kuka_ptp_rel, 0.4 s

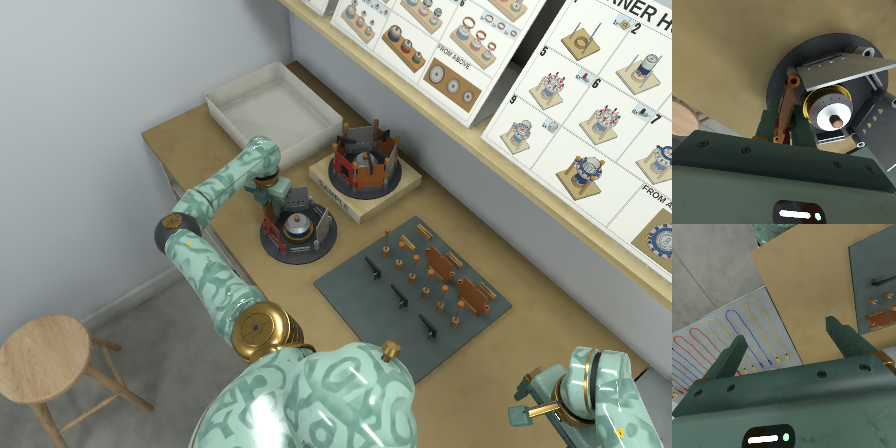R joints 133 28 -94 104 -96 116 -142, 402 -89 323, 0 0 -100, 0 100 0, 110. L joints 114 111 -108 82 117 -104 -134, 237 701 66, -1 0 -100, 65 -76 0, 20. Torso joints 301. Base. Camera 21 -150 1169, 25 53 -81, 90 -45 -1

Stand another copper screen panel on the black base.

R: PTP_REL {A1 -0.36, A2 0.04, A3 -0.11, A4 0.15, A5 -0.10, A6 -0.30, A7 0.18}
L: PTP_REL {A1 2.25, A2 0.39, A3 2.39, A4 0.60, A5 1.60, A6 -6.03, A7 2.96}
SET_torso({t1 2.2})
